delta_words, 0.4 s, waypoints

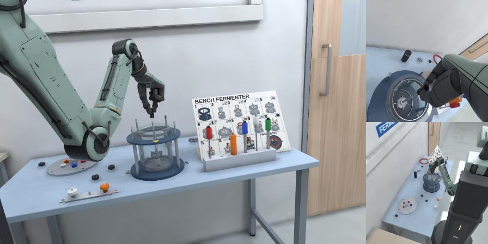R -144 176 959, 0 100 0, 55 1 84, 3, tips 20 41 148, 21 72 150, 8 54 76, -13 52 68. Base. Camera 439, -2 24 97, 100 8 0

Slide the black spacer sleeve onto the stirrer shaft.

R left 1 down 9 near 2 tipaway 2 close 3t501513496i502488496m500500500r500500500 B500500500
